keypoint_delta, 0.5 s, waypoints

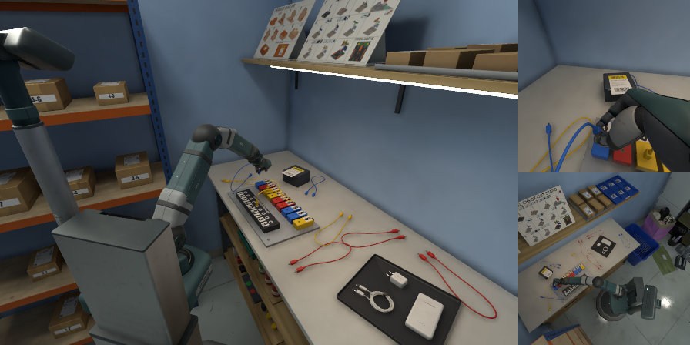R -11 618 1266, -33 77 55, 93 17 32, 1, tips 9 34 124, 17 55 126, 7 44 65. Base. Camera 742, -1 45 89, 100 3 0

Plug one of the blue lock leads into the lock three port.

R500508501505500503496498500t504517495i502484494m500501498
